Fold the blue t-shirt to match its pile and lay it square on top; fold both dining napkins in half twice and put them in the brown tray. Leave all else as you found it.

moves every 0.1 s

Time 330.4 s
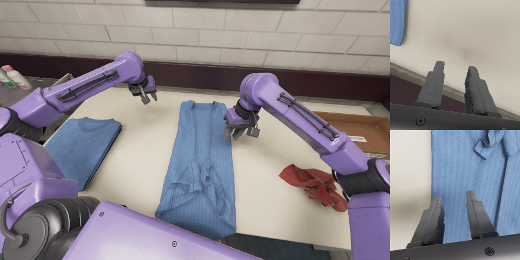C552 R532610329483598497403483482032e601583278 L448607383502592538402510483030e387566303 E517552

B500500561
B500500550
B500500535
L502499500 B500500520
R502500499
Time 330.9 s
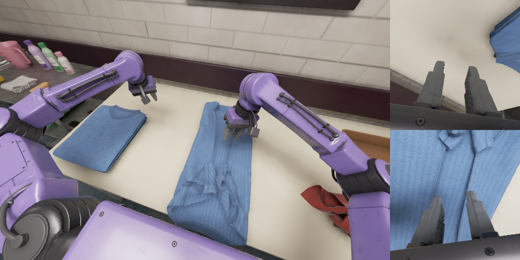C552 R532610329483599497403483482032e602583279 L448607383503592539402510483030e388566303 E517552

L503500501
hold
L501500500
R500499500
hold
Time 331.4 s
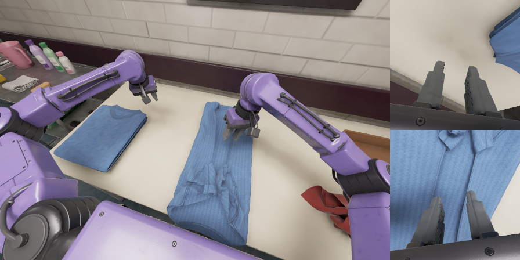C552 R532610329483598497403483482032e602583278 L449607383502592538402510483030e388566304 E517552

hold
hold
R512499501501499499500 L515502483497504499520
R525499501502497497500 L529504467493507498500
R534499502503497496500e516501487 L540505455491509497500
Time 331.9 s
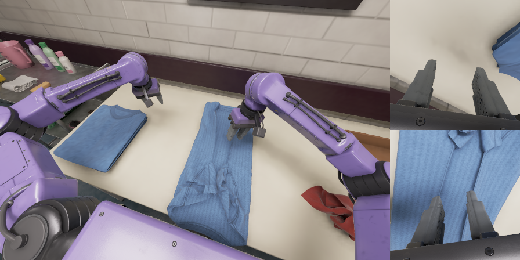C552 R538610329485599498403485480032e604582277 L455608376506594534401511487050e388566304 E517552

R536499501503496496500 L542504453491510497500
R534499502503497496500 L542505453490510497500e505499506
R534499502503497496500 L541506454490510497500
R534498503503497496500 L541506454490510497500
R535498503503496496500e513500487 L542505453490510497500
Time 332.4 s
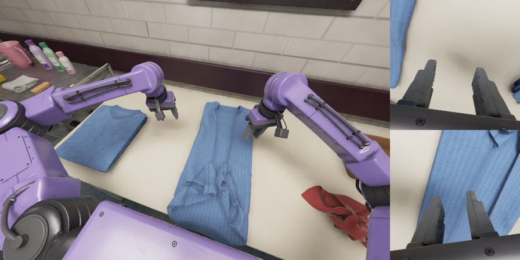C552 R554610330491600502404492475032e611583270 L474610354514597518401514501050e391564307 E517552

R535498502503496496500e512502487 L542505453490510496500
R534499502503496496500e511504487 L541505453490510496500
R534499502503497496500e511501487 L541505454490510496500
R534499502503497496500e512499485 L541505453490510497500
R534499502503497496500e513495484 L541506454490510497500
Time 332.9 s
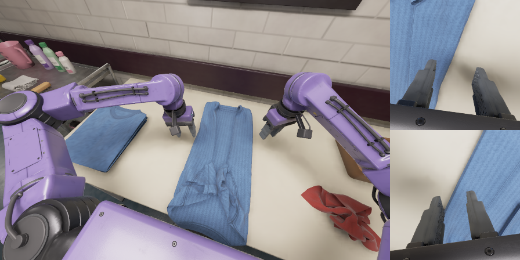C552 R570609332497600507405499469032e616583264 L493613333521598500403520514050e399562313 E517552

R534498502503496496500e511495486 L541505454491510497500
R534499502503497496500e510499486 L540506454491510496500
R534498502503497496500e509502486 L540505454491510496500
R534499502503497496500e509499486 L541505454490510496500
R532499502503496496500e509496486 L539505457491510497500
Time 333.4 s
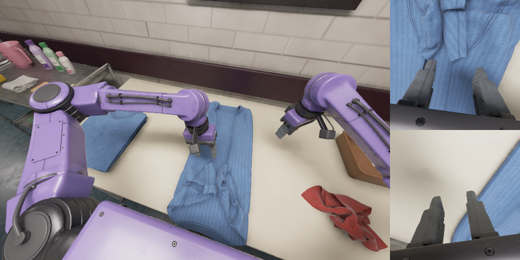C552 R586608333502599512407506464032e621582257 L512615311524596482408528526050e413561322 E517552

R522499501 L527503471494506497500
L512501486497503498500
R501499500
hold
L500500501
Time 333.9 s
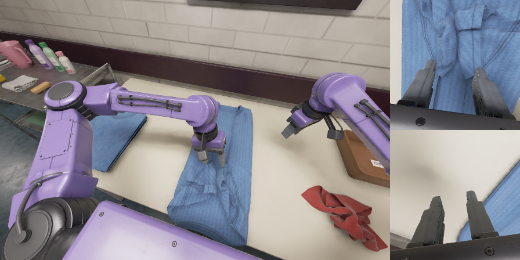C552 R590608333504599513408509462032e623581255 L517615306525594478409531529050e420562324 E517552

L502501499500500501500
R500500500 L509506493503500505500
L515513486506499510500
L520518482508499514500
L521520482509499515500e558484504
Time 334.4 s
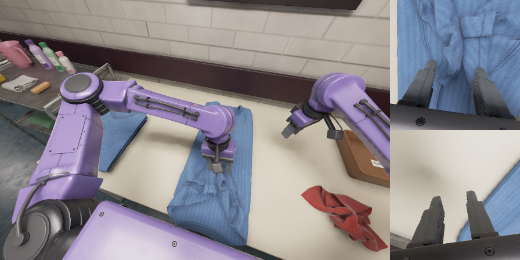C552 R589608333504599513408508462032e623581255 L522620301512598485406517530050e431558326 E517552

L516519485509500515500e555486500
L510519489508500514500e548489497
L504519493506500511500e536494496
L502519495503500507500e523501498
L501518497502500505500e516504499
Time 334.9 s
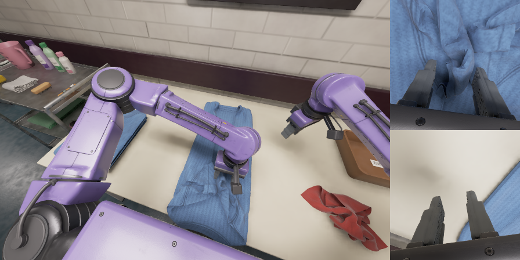C552 R589608333504599513408508462032e623582255 L526630297494600494405496530050e451554325 E517552

L500517498501500504500e514505499
L499512499e507504500
Le503502500
hold
L500500500
hold
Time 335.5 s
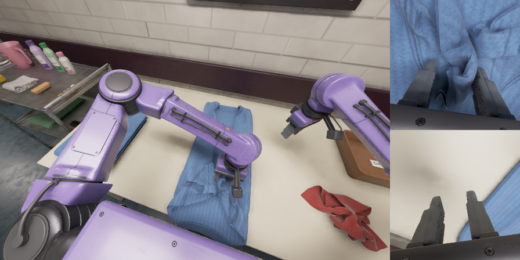C552 R589608333504599513408508462032e623582255 L526634297491599495405493530050e455556325 E517552

hold
L500500500501500500460
L500499500501500500460
L500499500500500500460
L500500500500500500494
L500500500500500500495
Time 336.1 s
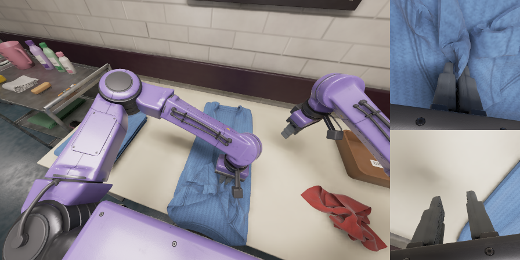C552 R589608333504599513408508462032e623582255 L526634297491600496405493530007e455555325 E517552

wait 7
L499500500
hold
hold
hold
hold
L497493500498500496500
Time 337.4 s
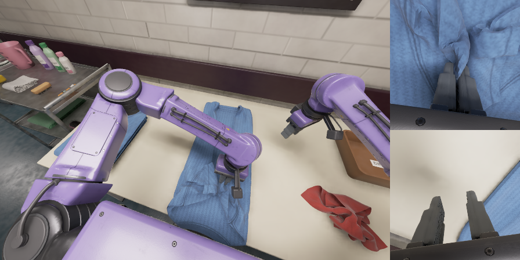C552 R589608333504599513408508462032e623582255 L526634297491600496405493530007e455555325 E517552

L494487500495500492500e472505505
L491484501493500488500e460510506
L489488502492500486500e455516505
L489493503491500485500e452520503
L488497502490501485500e449525501
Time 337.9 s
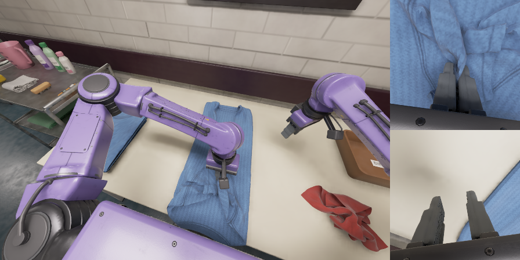C552 R589608333504599513408508462032e623581255 L522628297509599486405513530007e437560327 E517552

L487499503489502485500
L486500503489502485500
L486501503489502485500
L486501503489502485500
L487502502490502484500
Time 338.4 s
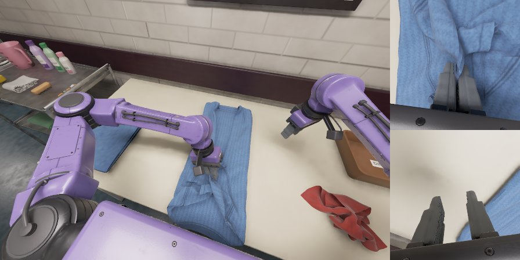C552 R589608333504599513408508462032e623582255 L516628299531590468413540528007e415572324 E517552

L488503502490502484500e461526481
L488506502491502484500e464527479
L489507503491502485500
L492505502494502490500
L496502501497501495500
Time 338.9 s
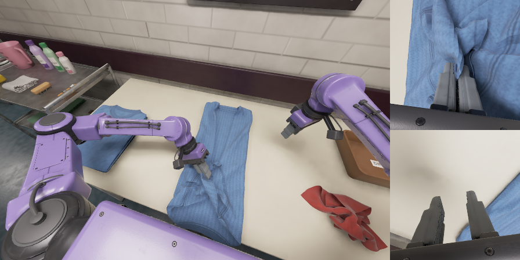C552 R590608333504599513408508462032e623582255 L511631300550574456426563523007e400582315 E517552

L500500500
hold
hold
hold
hold
hold
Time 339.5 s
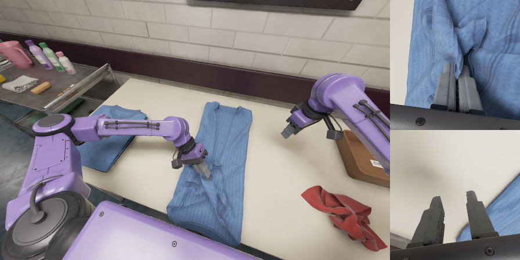C552 R589608333504599513408508462032e623582255 L511631300551574455427564523007e400582315 E517552

L509488497503499505500
L519477494506498509500
L527469492509498513500
L530470491509498514500
L531472491509498514500e554465521
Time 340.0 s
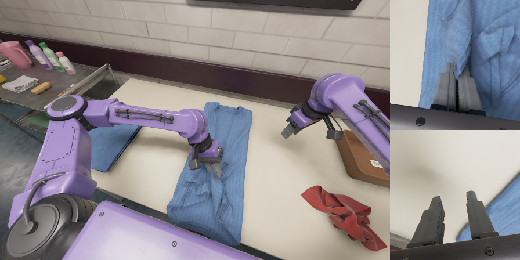C552 R589608333504599513408508462032e623582255 L520620297538585465417548527007e413573323 E517552

L532475490509498513500
L534479490508498513500
L537482489508498512500
L539486488506498510500e562471497
L540489488506499508500e559478493
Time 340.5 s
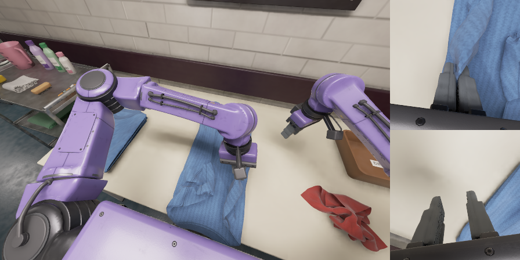C552 R589608333504599513408508462032e623582255 L535612293523594476409529529007e441556326 E517552

L541491488505499507500e558483489
L541491488505500508500e558482484
L540491488506499509500e558482478
L535491489506499509500e552483475
L517492494504499504500e524489486
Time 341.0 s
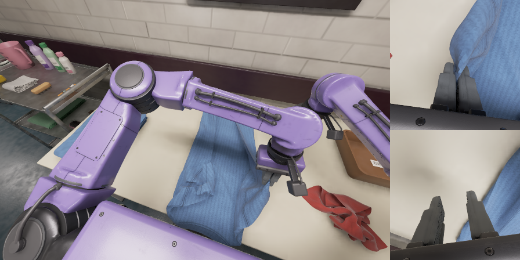C552 R589608333504599513408508462032e622582255 L555607287508599485405512530007e468547318 E517552

L497492501501500497500e493496501
L480494506499500493500e470502513
L474496508497500491500
L473502508496500490500
L474507508494501488500
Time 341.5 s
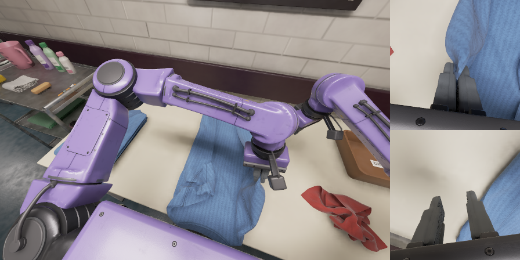C552 R590608333504599513408508462032e623582255 L548606289518597483407522529007e458548322 E517552

L475513507494501488500e452529516
L476518507493501488500e454531512
L477522506494501489500e458533508
L479523506494501490500e457533505
L480523505494501490500e460534501
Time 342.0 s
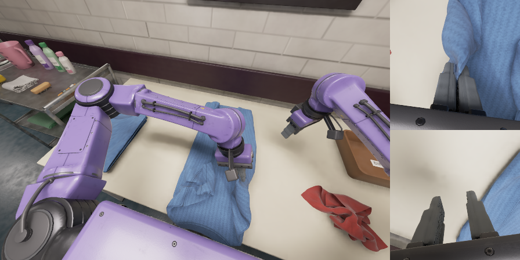C552 R589608333504599513408508462032e623582255 L536614292537589473414544527007e436562327 E517552

L480523505494501489500e459534497
L481521505494501489500e460533494
Re500498500 L482518505495501489500e462530491
L483517504495501490500e464526489
L483517504495501490500e466525486
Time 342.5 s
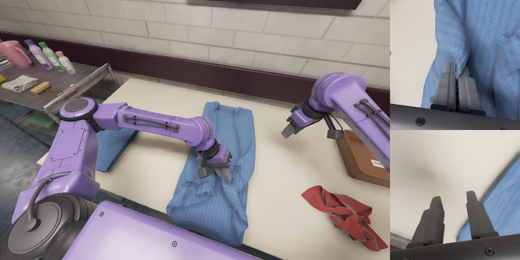C552 R589607333504599513408508462032e623580255 L527623295551579465424560524007e418575325 E517552

L484517504495501490500e468526484
L485516505496501490500e471522483
L490512503497501493500
hold
hold
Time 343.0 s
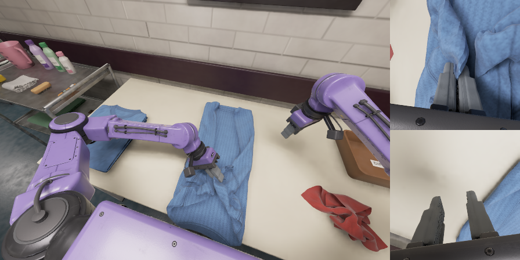C552 R590608333504599513408508462032e623581255 L523629296559570460431569521007e407585319 E517552

hold
hold
hold
hold
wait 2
L497501500499501499500
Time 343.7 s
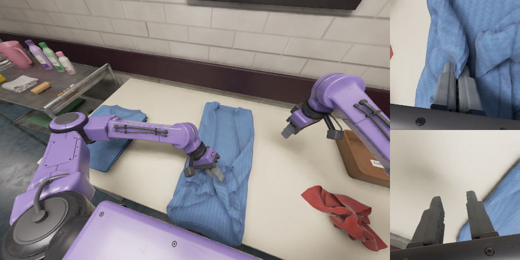C552 R589608333504599513408508462032e623581255 L522629296558571460431569521007e406585319 E517552

L493503501498501498500
L491504502498501497500
L490503503498501496500
L491503502498502496500
L491503502498502497500
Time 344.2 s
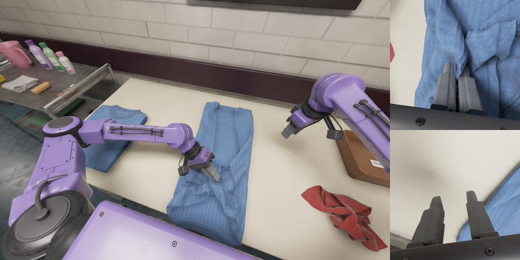C552 R589608333504599513408508462032e623581255 L519630297561567457435573521007e402586316 E517552

hold
L497501501499500499500
hold
hold
hold
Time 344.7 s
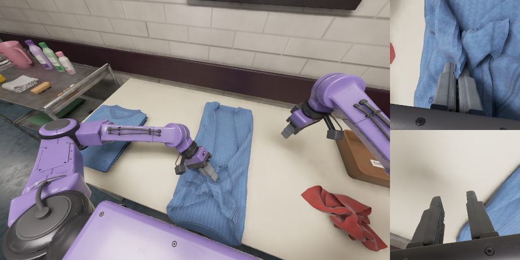C552 R589608333504599513408508462032e623581255 L517631297562565455436574520007e400587314 E517552

L500500500500500500519
hold
hold
hold
hold
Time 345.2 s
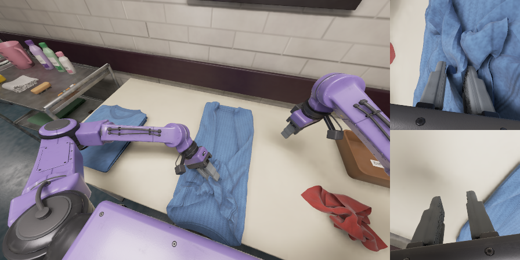C552 R589608333504599513408508462032e623581255 L517631297562565455436574520026e400587314 E517552

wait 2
L491497503
L483494507
L477490511502501501500
L478488513504502502500
L479484516508505505500
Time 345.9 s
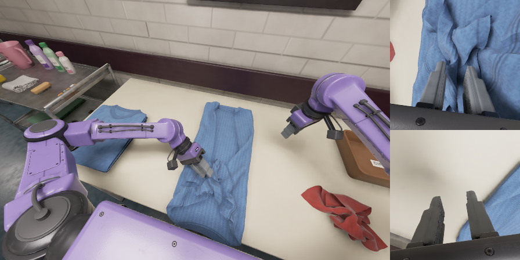C552 R590608333504599513408508462032e623581255 L510628301561566456436573522026e395584311 E517552

L481480520511507507500e496486499
L483476524514508508500e502485503
L485476526515509508500e506485506
L488480527515510508500e510487509
L491486527514512508500e514488512
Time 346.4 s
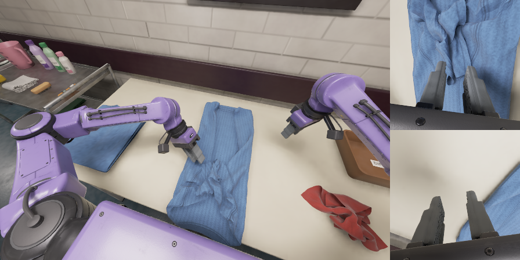C552 R589608333504599513408508462032e623581255 L503618312547581465432559544026e395577312 E517552

L494491527512514507500
L495493527510515506500
L496495527510516505500
L497495528510516505500
L498496529510516505500
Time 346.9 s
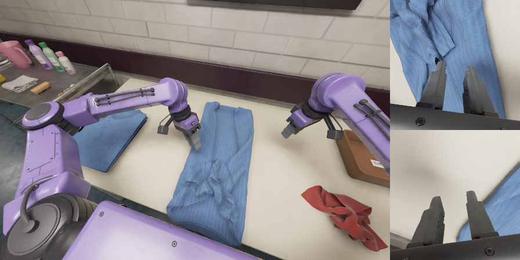C552 R589608333504599513408508462032e623581255 L500614324531590471441543569026e402573317 E517552

L499496530510516505500e521495512
L499496531510516505500e520497511
L500496531510516505500
L501497532510515506500
L502498533510515506500
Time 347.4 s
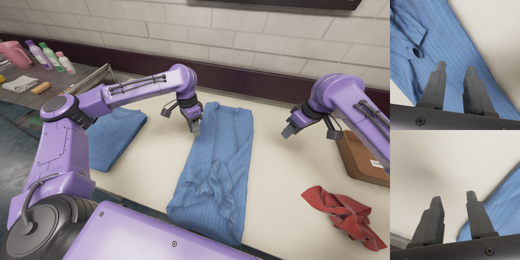C552 R589608333504599513408509462032e623581255 L500613339517596479459527587026e412570322 E517552

L504498535510516505500
L505498535510516505500e525499509
L506498536510516505500e525500508
L507499536510516505500e527501508
L509499538511516505500e527502507
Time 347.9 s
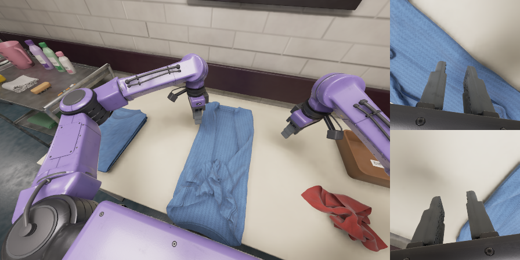C552 R589608333504599513408508462032e623581255 L502612355505599491482510598026e424569326 E517552

L510500536510515505500
L507500524507510503500
L503500512
hold
hold
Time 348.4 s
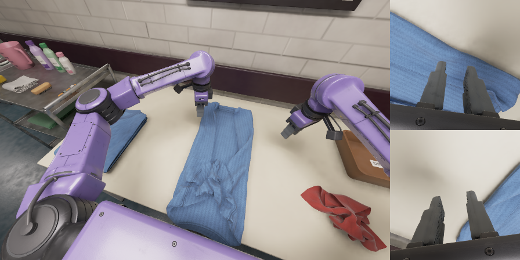C552 R589609333504599513408508462032e623582255 L505612365500600500496500600026e431570328 E517552

hold
B501500500
B510500500
B524500499
B539500499
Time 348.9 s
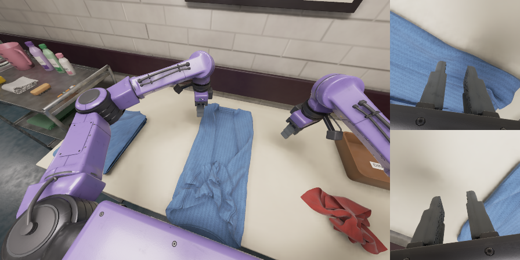C552 R590608333504599514408509462032e623582256 L505612366500600501495499600026e431570330 E517552

B547500498
B546500498
B536500499
B520500500
hold
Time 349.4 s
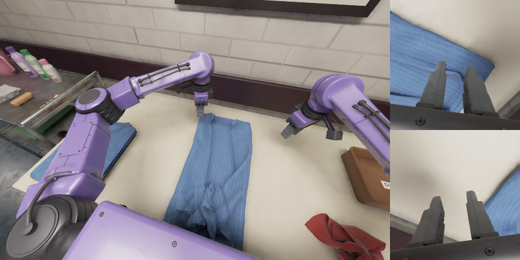C552 R589609332504599512408508462032e622581253 L505613364500600499495501600026e430570326 E517552

L499497496
hold
hold
hold
hold
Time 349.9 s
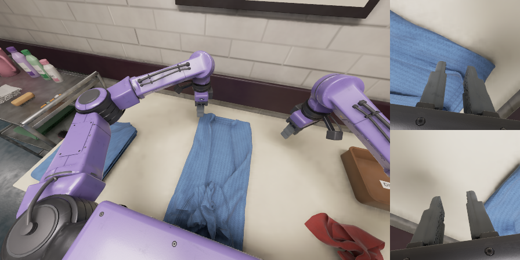C552 R589609333504599513408508462032e623582254 L505613365500600500495500600026e431570327 E517552

hold
hold
hold
R494505511499493499522 L502504506501503500528
R488510520499486499500 L504508512501505500500
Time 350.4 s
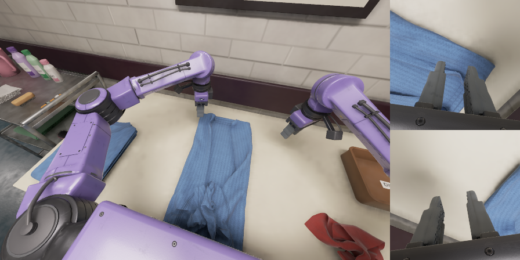C552 R589609334504599513409509460045e622582256 L505613365500600500496500600042e431570328 E517552

R483514528498481499500 L505511516501507500500
R482515529498481499500 L505512517501508500500
R483514529498481498500e476513527 L505511516502508500500
R483514528499481498500e475513526 L505511515502508499500
R483514528499481498500e473513525 L505511516502508499500
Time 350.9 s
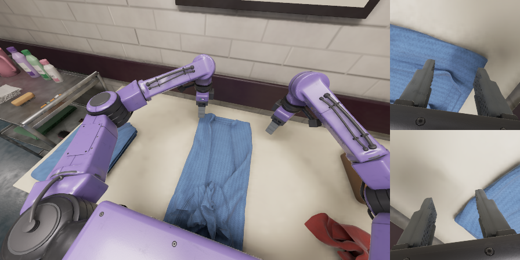C552 R581616347502599510425508435054e612587268 L507618373500600502508498600054e436574329 E517552

R483514528499480498500e473509524 L505511516502508499500
R482514528499480498500e471508523 L506511516502507500500
R483514528499480498500 L505511516502507500500
R482514528499481499500e471499521 L505511516502507500500
R483514528499481499500e470496521 L505511516502508500500
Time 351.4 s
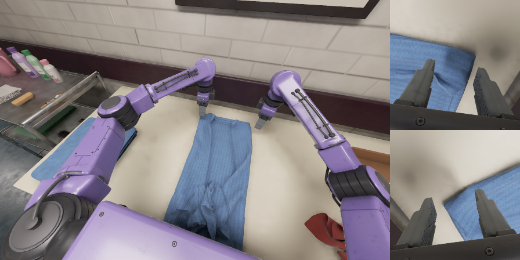C552 R574622358502600508447508416054e599590279 L510623380501600504519496598054e442577329 E517552

R483514529499481498500 L506511516502508499500
R484513527499482498500 L505510515502507499500
R489508518500487498500 L503507510502505500500
hold
hold
